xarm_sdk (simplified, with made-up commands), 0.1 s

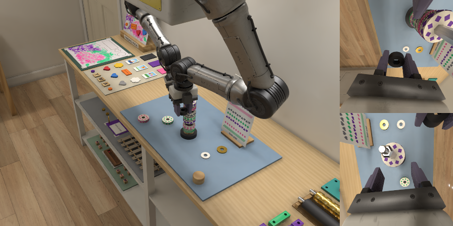R -103 -45 985, -4 52 -86, 100 7 0, 66. L -31 54 1000, 0 0 -100, -97 23 0, 35. Camera 592 902 1737, -45 -68 -58, -83 55 0
right.set_servo_cartesian([-102.6, -44.6, 984.7, 180.0, -31.2, 94.0])
right.set_gripper_position(598)
left.set_servo_cartesian([-30.7, 54.2, 1000.4, 180.0, -0.1, -103.5])
left.set_gripper_position(318)

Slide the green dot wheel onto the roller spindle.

right.set_servo_cartesian([-97.0, -75.4, 958.9, 180.0, -21.4, 93.9])
left.set_servo_cartesian([-44.7, 44.1, 1041.2, 179.9, -0.2, -102.4])
left.set_gripper_position(290)
